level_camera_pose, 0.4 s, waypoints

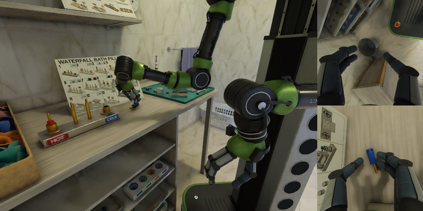R -145 268 782, 24 88 41, 74 11 -66, 30, tips 0 -24 146, 12 23 146, -12 22 146. L 168 341 309, -37 93 -1, 93 38 4, 60, tips 0 39 145, 12 -38 146, -12 -38 146. Base. Camera 314, -1 36 93, 100 2 0
R464567445524588541574511434030t500500500i500500500m500500500 L542585327463593499593538504060t500500500i500500500m500500500 B500500500

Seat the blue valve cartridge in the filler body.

R463568444533579552569517430030 L542585327462593499593538504060i500499500m500499500
